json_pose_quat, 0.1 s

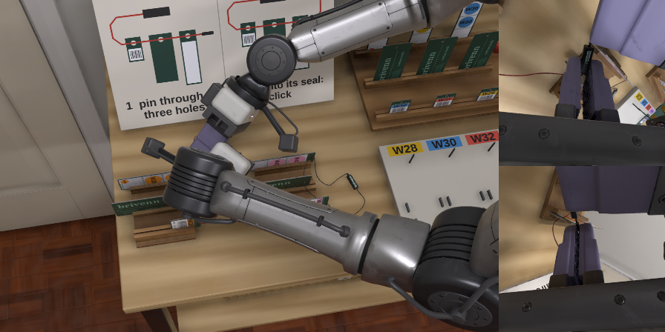R 339 -69 89, 68 45 -58, 33 53 78, 2. L 308 -17 81, -28 -42 -86, -69 -54 48, 7. Base. Camera 360 378 884, -9 -45 -89, -98 17 2
{"right": {"position": [0.339, -0.069, 0.089], "rotation": [0.267, 0.316, 0.832, 0.370], "gripper": 0.002}, "left": {"position": [0.308, -0.017, 0.081], "rotation": [0.257, 0.876, -0.407, -0.041], "gripper": 0.007}, "base": [0.000, 0.000, 0.000]}

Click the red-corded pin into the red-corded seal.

{"right": {"position": [0.335, -0.065, 0.088], "rotation": [0.266, 0.316, 0.832, 0.371], "gripper": 0.000}, "left": {"position": [0.311, -0.019, 0.081], "rotation": [0.257, 0.875, -0.407, -0.040], "gripper": 0.000}}
